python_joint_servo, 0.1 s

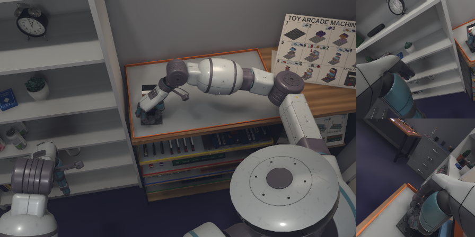R joints 119 30 -76 95 98 -63 -22, 753 81 41, 1 4 -100, 12 99 4, 21, tips 22 37 153, 34 78 154, 8 78 153. L joints 53 91 21 120 91 -90 31, 561 473 274, 0 0 -100, -100 0 0, 119, tips 21 14 152, 30 -130 154, 6 -130 154. Torso joints 271. Camera 28 340 1183, 49 -26 -83, -47 -88 0
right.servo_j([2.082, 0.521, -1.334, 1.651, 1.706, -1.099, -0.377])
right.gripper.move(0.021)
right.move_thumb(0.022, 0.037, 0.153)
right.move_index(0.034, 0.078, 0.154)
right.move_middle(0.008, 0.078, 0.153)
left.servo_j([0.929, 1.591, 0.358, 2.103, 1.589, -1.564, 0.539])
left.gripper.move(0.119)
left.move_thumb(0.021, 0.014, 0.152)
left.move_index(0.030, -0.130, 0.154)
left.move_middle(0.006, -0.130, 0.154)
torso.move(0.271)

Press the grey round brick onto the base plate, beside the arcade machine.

right.servo_j([2.078, 0.521, -1.335, 1.647, 1.708, -1.099, -0.383])
right.gripper.move(0.006)
right.move_thumb(0.026, 0.069, 0.140)
right.move_index(0.031, 0.059, 0.147)
right.move_middle(0.008, 0.065, 0.148)
left.servo_j([0.927, 1.594, 0.357, 2.102, 1.590, -1.561, 0.539])
